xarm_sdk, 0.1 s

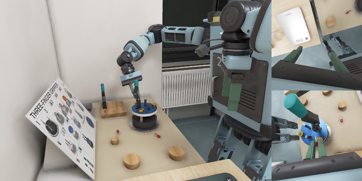R 416 -274 142, -14 51 -85, 97 -9 -21, 11. L 291 194 282, 0 0 -100, -57 -82 0, 94. Base. Camera 663 553 473, -26 -91 -33, -96 29 -4
right.set_servo_cartesian([416.4, -274.4, 141.6, -165.9, -28.9, 78.1])
right.set_gripper_position(81)
left.set_servo_cartesian([290.9, 194.1, 281.6, -179.8, -0.1, -34.6])
left.set_gripper_position(729)
base.move(0.0, 0.0, 0.0)

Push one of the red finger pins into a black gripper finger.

right.set_servo_cartesian([416.2, -269.8, 133.8, -166.1, -29.0, 78.0])
right.set_gripper_position(0)
left.set_servo_cartesian([290.8, 193.9, 281.9, -179.8, -0.1, -34.6])
